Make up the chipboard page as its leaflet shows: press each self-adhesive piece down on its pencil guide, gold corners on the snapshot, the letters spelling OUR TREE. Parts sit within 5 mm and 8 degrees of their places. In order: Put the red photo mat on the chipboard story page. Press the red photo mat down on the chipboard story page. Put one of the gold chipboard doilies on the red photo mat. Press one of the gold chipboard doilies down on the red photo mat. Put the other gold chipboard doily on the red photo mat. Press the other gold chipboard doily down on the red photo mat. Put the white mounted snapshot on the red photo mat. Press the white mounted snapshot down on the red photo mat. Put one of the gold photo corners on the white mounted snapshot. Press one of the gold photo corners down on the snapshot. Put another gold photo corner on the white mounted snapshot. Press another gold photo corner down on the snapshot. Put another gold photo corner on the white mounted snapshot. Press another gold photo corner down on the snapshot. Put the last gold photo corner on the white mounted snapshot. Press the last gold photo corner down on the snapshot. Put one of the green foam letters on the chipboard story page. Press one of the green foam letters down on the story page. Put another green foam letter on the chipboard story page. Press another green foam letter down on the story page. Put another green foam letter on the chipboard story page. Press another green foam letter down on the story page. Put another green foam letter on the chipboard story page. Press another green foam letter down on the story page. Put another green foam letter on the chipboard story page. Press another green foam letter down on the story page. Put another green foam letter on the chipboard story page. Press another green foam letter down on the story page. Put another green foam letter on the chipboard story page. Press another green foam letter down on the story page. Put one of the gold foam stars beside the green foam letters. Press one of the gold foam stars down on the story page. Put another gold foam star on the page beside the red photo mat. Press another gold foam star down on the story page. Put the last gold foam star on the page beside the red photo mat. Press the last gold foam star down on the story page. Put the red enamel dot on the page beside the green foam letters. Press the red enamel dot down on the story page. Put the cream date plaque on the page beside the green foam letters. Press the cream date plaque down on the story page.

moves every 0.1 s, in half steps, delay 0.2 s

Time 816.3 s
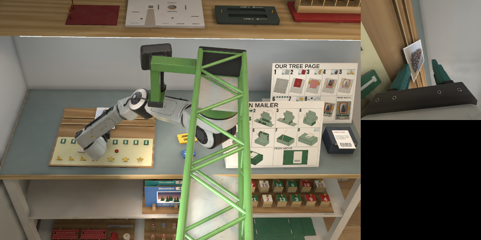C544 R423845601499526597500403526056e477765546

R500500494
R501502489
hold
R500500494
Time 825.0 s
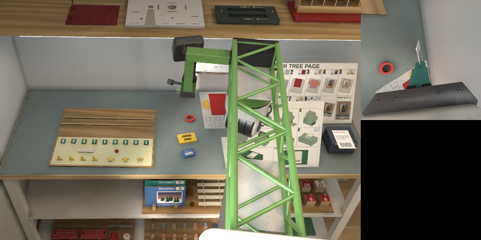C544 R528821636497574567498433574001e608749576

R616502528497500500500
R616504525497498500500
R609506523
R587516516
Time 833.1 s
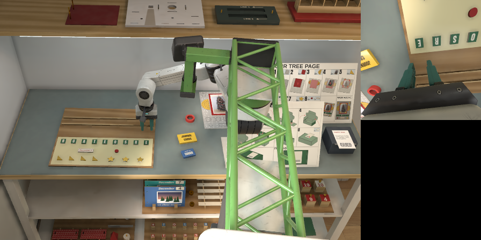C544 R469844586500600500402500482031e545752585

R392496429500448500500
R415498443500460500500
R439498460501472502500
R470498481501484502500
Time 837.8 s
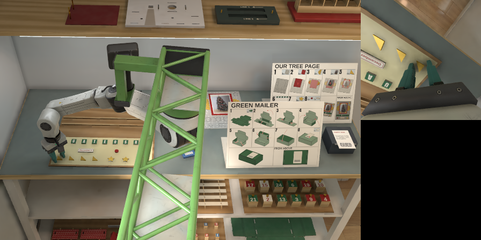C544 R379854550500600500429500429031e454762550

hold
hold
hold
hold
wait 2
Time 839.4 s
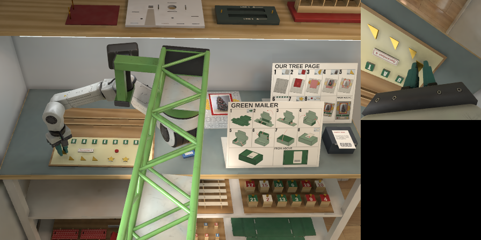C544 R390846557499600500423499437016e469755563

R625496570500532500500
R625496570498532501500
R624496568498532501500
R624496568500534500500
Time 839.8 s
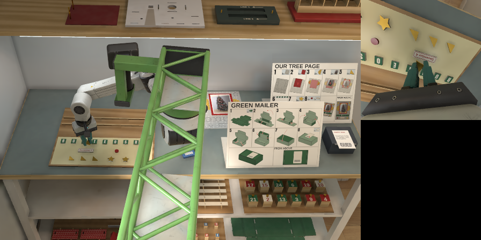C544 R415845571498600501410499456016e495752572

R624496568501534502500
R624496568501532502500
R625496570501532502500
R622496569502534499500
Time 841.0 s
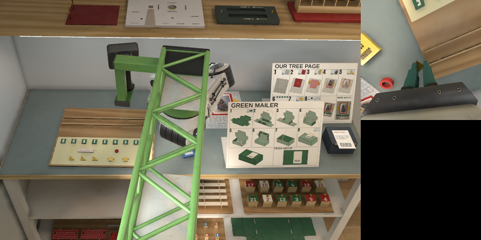C544 R495844613497600505404496528016e554747563

R617498563501532502500
R595498550503526500500
R567500535502518499500
R533500517502510499500
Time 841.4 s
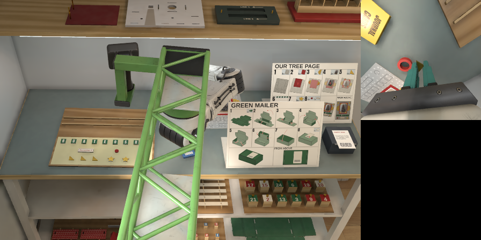C544 R520843626498600507413495550016e561749559

hold
R500498500
hold
hold
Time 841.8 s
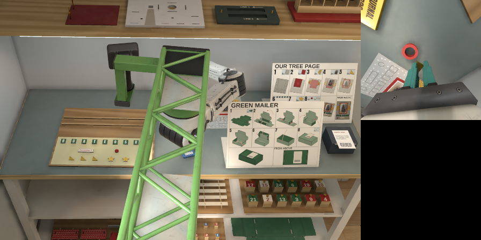C544 R526843629499600508417495555016e561750559

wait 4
B502499500
B507494500
B514487500
B521481500
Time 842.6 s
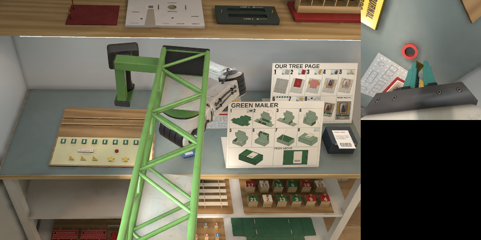C544 R527843630499600508417495555016e562750560

B527477500
B530475500
B532473500
B531474500
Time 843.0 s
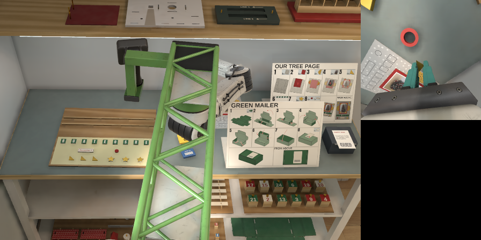C544 R536843639499600508417495555016e573750570

B528476500
B524480500
B518485500
B511491500
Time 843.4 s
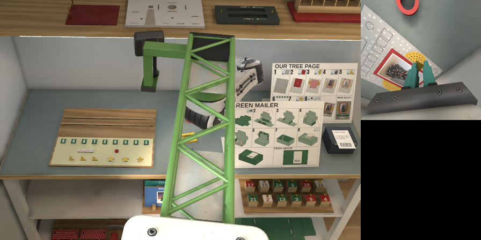C544 R549843651499600508417495555016e585750581

hold
hold
hold
R500498500
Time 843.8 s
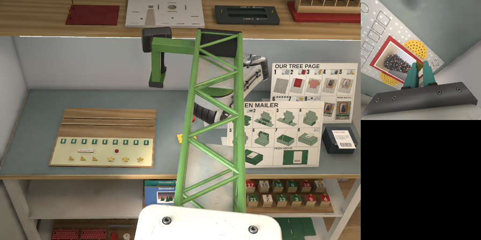C544 R552843655499600508417495555016e587750584

hold
hold
hold
R509508523500510500500
R519518544500518500500
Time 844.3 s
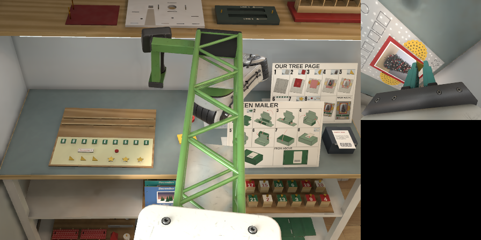C544 R552843655499600508417495555016e587750584

R520526548501520502500
R515526537503516500500
R510516521
hold
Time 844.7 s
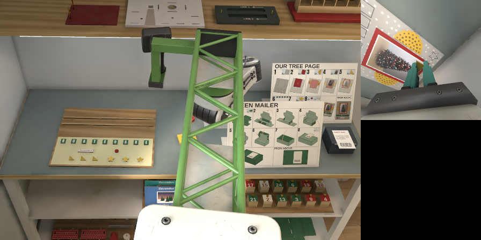C544 R556848663499600508424494565016e580756587

hold
R502500499
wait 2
R500512506497500500500
R499526508
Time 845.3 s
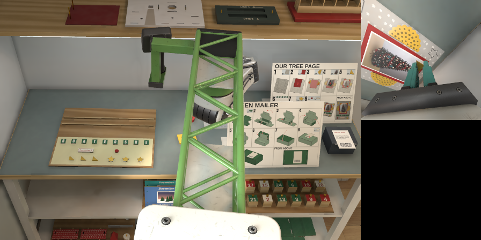C544 R556848664500600509425494566016e579756587

R498528507497500500500
R501520504499500498510
R500512500500500500506
hold
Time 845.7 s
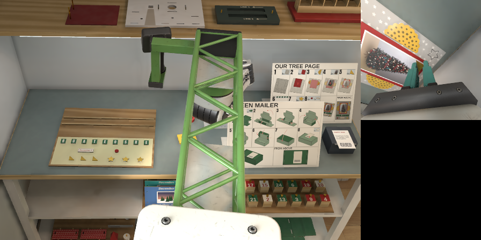C544 R556853666500600507425495566016e573761589

hold
hold
R500500500
hold
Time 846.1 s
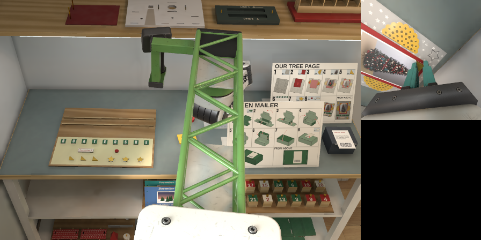C544 R556854666500600507425495566022e573761588

hold
R501494492492500499500
R501490483486500499478
R500490487489500499500
hold
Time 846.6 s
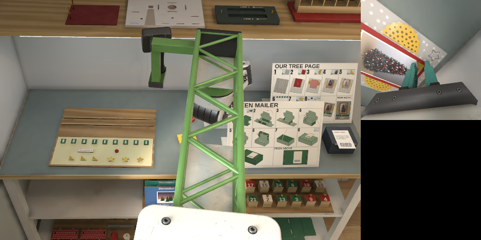C544 R556853665500600503425498566018e572761589

hold
R502502499
R502508499
R502514499
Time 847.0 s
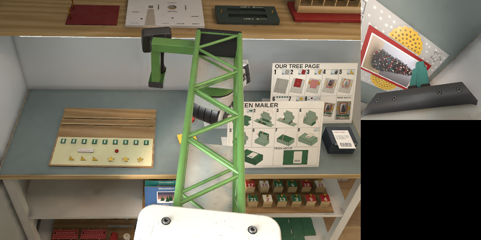C544 R556853663500600500425500566000e571761589

R499510498
hold
hold
R497482497
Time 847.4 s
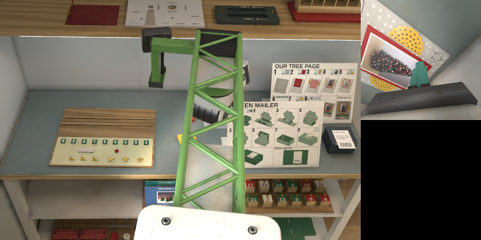C544 R557854663500600500425500566000e570761589

R492456488500500500531
R482454460
R468474425
R457488400
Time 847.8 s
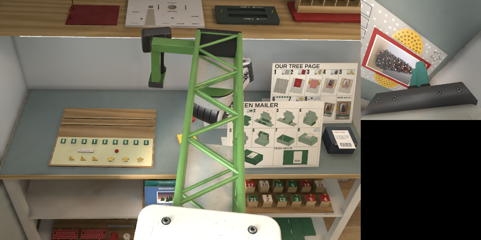C544 R555847660501600500425500566002e578756588

R447494385498504501500
R437498380498510501500
R430500378498516501500
R425498380500526500500
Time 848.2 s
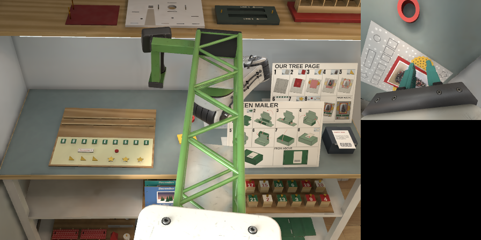C544 R544846637500600500427500568031e590748582

R418498386500540500500
R410500391498554501500
R405500397498560501500
R401500403497564500500
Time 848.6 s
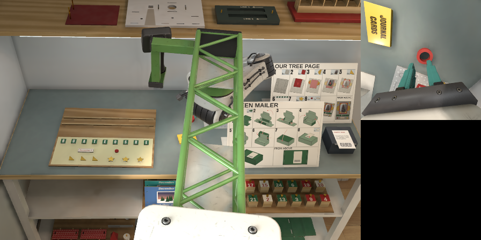C544 R527846614500600501448499585031e590745583

R394500409499566498500e441536529
R389500413500566500500
R386498421500566500500
R382500427500564500500
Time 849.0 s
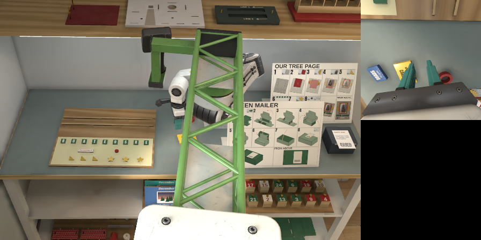C544 R505846594500600500491500600031e578752589

R378500433500564500500
R376500437500562500500
R375500443500562500500
R372500446500556500500
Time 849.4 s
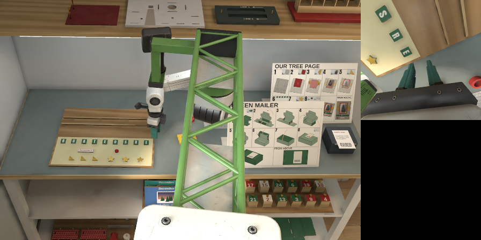C544 R479846580500600500536500593031e556763593

R372498449500548500500
R371500450501536502500
R370500453501524502500
R370500455501512502500
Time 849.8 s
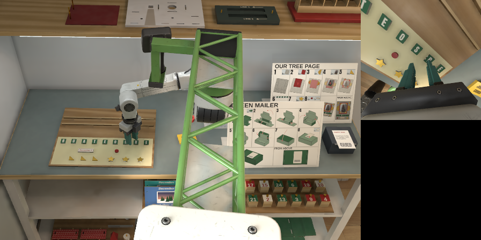C544 R452846570501600500566500575031e529771592

R369498457500506500500
R367498458
R367498458
R370500458
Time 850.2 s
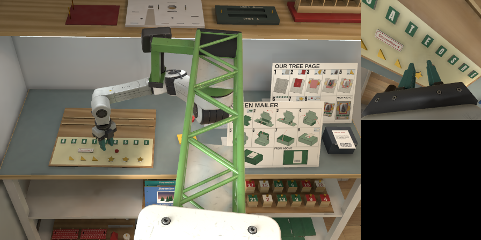C544 R424846560501600500571499571031e501772584

R371498460
R386502465
R415506475
R450508487
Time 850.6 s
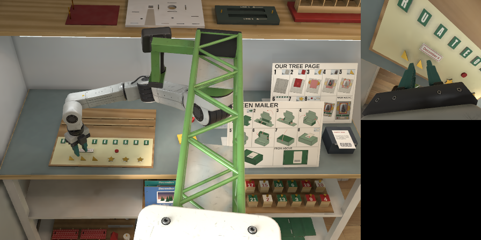C544 R398847552502600500571499571031e476769568

R477504498
hold
hold
R500498503
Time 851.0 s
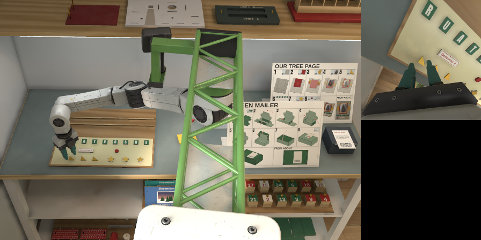C544 R392848550501600500571500571031e470768562

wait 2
R501498502
hold
R501500502
hold
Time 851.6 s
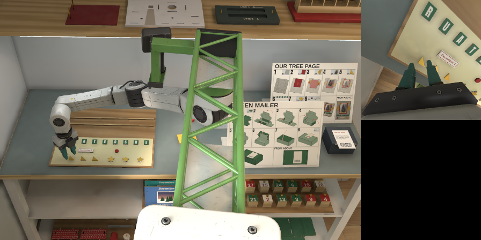C544 R392848551500600500571500571031e470768563

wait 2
R502514499
R502530499
R500534497
R500526497
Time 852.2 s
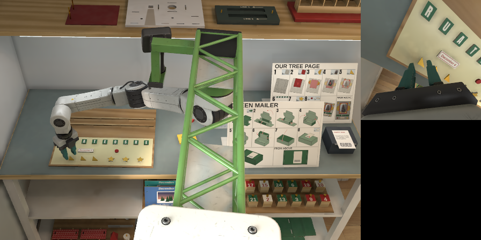C544 R392851551501600500571500571031e470769562

hold
R500504500
R500500500
R500500500500500500480
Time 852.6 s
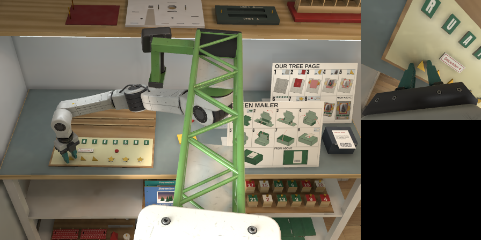C544 R392854550500600500571500571031e470771560

hold
hold
hold
hold
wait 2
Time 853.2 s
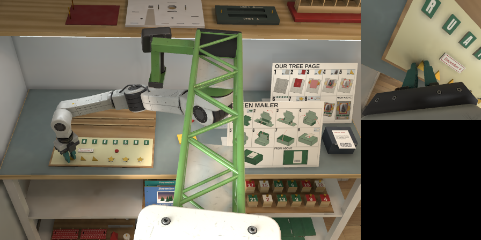C544 R392854550500600500571500571016e470771560

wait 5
R500500497
hold
hold
hold
R500480500
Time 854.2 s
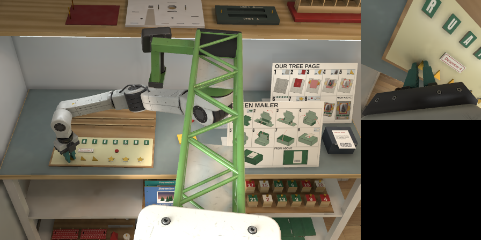C544 R392854550500600500571500571016e470771560

R507462499
R542458503e545498553
R585468504
R617480508
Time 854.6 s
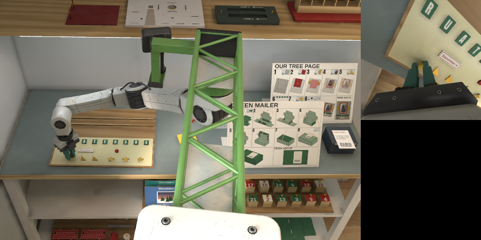C544 R395849550500600500570500571016e474770565

R633488511500498500500
R639496516
R639496521
R638496527
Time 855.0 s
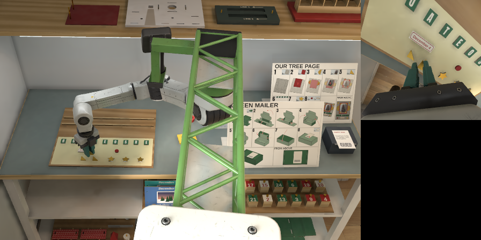C544 R421846552499600501570500572016e497773582

R638496532499498498500
R635498538
R633498545499498498500e639492521
R632498550
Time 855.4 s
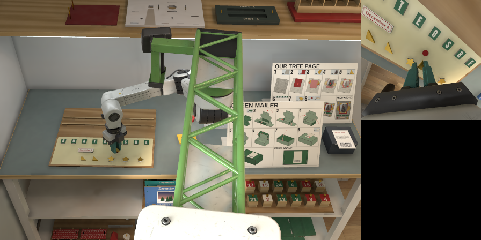C544 R450845559499600500569501572016e525772591

R630498555500498497500
R627500560
R624500565499498498500
R622500569
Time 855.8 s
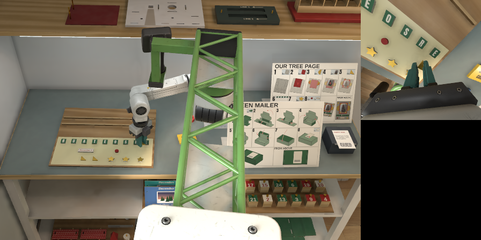C544 R477845570500600500569500573016e554768592

R619500572
R616500575500498500500
R614500579
R612502583
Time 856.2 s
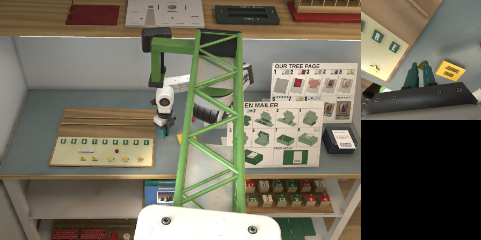C544 R502845584500600500568500574016e580759586

R609502585
R606502588502498499500e560478459
R605502589
R605504592
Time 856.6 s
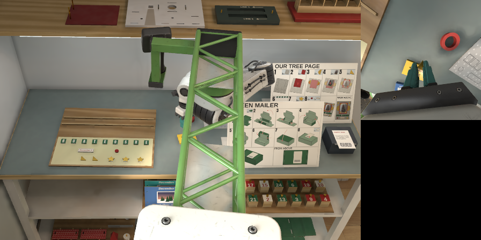C544 R526845602500600500567500574016e596752577

R603504593500498500500
R599504595
R592504590
R572510570
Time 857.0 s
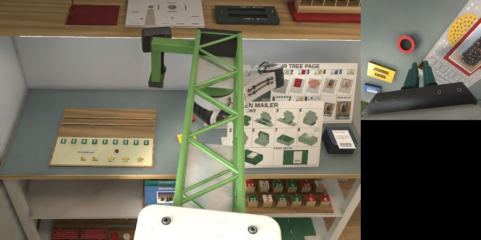C544 R547846621500600499566500575016e601750572

R549516545
R521512522
hold
hold
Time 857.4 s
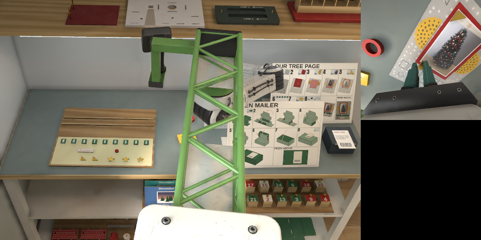C544 R559849632500600499566500575016e601753572

hold
R500514500
R498526501
R497530500
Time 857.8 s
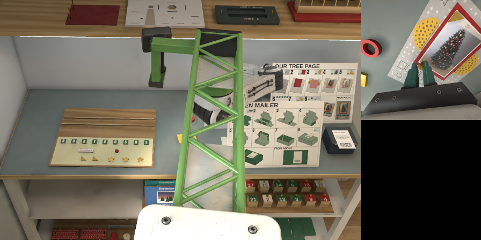C544 R559849632500600500566500575016e601753572

R499522498500500500510
R500512500500500500506
hold
hold
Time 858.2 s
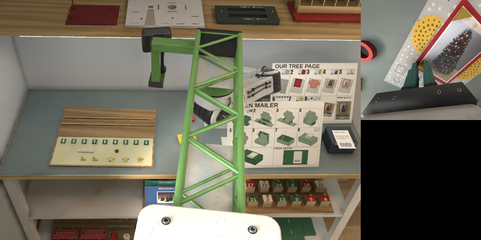C544 R559854632500600500566500575016e599756572

hold
hold
hold
hold
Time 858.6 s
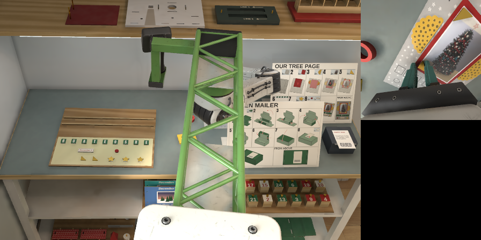C544 R558854632500600500566500575022e599756572

hold
R500492500
R500488500500500500478
R502490499
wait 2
R500498500
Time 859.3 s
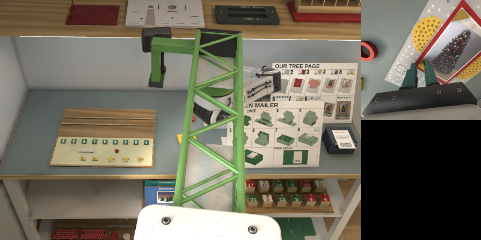C544 R559853632500600500566500575022e599755572

hold
hold
hold
R500502500
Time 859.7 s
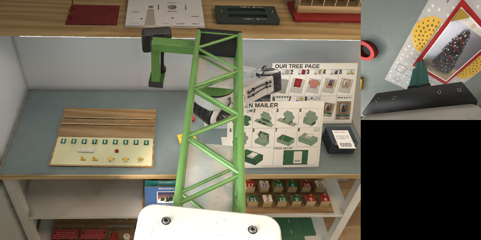C544 R559853632500600500566500575000e599755572

R500508500
R499514498
R499510498
R499508498
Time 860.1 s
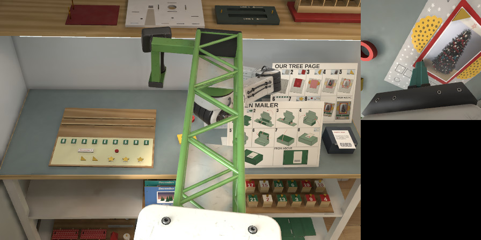C544 R559854632500600500566500575000e599756572

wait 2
R495478497500500500531
R482454489
R443454470
R402478447
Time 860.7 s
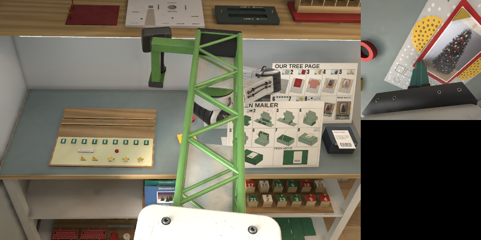C544 R558851632500600500566500575000e600753572

R379492435e472498526
R375496430500502500500e459510532
R372498430
R372500430500502500500
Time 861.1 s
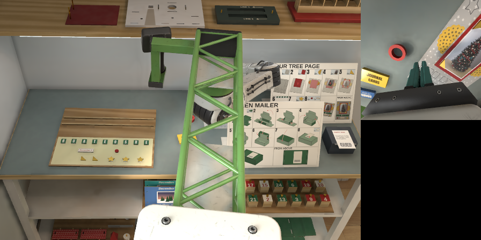C544 R537846621500600500566500575016e595751578

R372500430
R374500429500502500500
R372500430
R372500430498502501500
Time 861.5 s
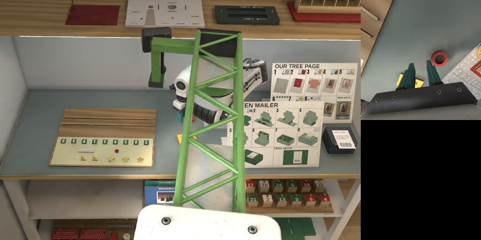C544 R510846607500600500567499574031e580755587

R374498432
R375500430500502500500
R374498432
R374500429500502500500
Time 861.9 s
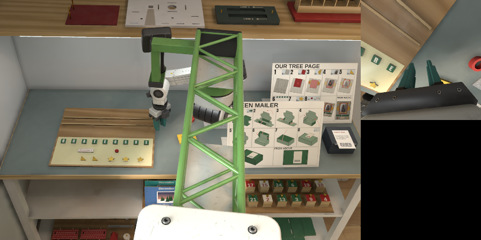C544 R484846592500600500568500573031e558760594

R374500429
R372500430
R374498432
R374498432500502500500
